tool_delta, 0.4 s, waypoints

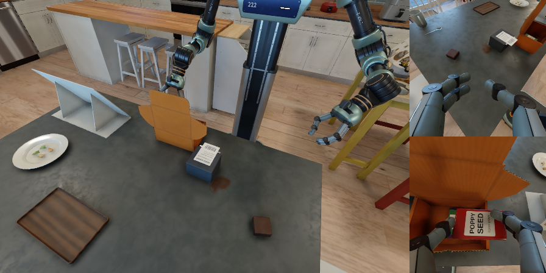R -161 529 762, -33 81 -49, -92 -17 34, 72, tips 0 -48 146, 12 29 145, -12 53 146. L 416 461 494, -67 71 -22, -31 1 95, 25, tips 0 21 145, 12 -20 147, -12 -20 147. Base. Camera 1469, 2 69 72, 100 -3 0

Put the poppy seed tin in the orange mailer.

R481423502512512505485t500514499i500500500m500477499 L500500500500500500499t500501500i500500500m500500500 B500500500
